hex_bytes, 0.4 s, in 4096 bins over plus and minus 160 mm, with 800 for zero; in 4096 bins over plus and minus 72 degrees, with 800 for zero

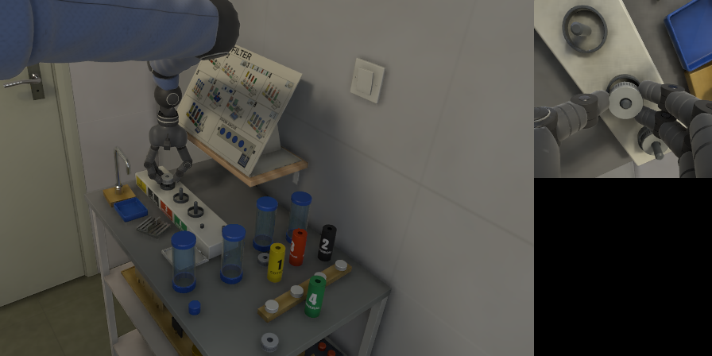R -245 728 1209, -2 100 0, -100 -2 -8, 27, tips 0 -25 176, 15 25 178, -15 24 177. Base. Camera 814, 4 51 86, 100 -8 0

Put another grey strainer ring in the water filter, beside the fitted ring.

8057F98717FC80380ECFB800749838800899823800884824800800800
